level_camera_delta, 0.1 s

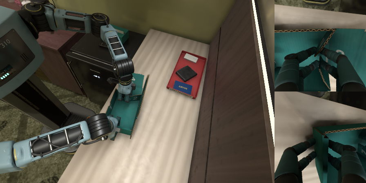R -86 635 199, 8 95 29, 24 -30 92, 13, tips 19 -17 129, 19 12 127, -19 12 128, -19 -16 129. L -30 632 363, 2 100 -7, 28 6 96, 0, tips 20 1 128, 19 -14 129, -19 -8 127, -19 6 126. Base. Camera 1534, 4 84 54, 100 -4 0

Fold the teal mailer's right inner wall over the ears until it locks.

R501499503501500500509t500498501i500508503m500507502r500499501 L500503499500499501500t497489493i500517493m500514493r500488494 B500500500
